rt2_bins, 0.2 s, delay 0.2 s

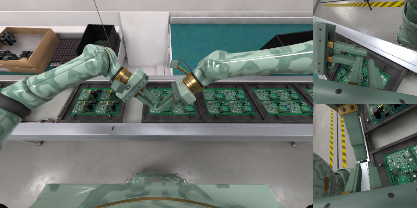R 416 -19 160, -23 71 -66, 94 -1 -34, 15. L 423 12 176, -26 -71 -65, -24 70 -67, 13. Base. Head 0 57. Camera 212 0 497, 54 0 -84, 0 -100 0

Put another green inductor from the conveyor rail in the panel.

0 128 128 128 128 128 128 241 128 127 126 128 128 128 226 128 128 128 128 128
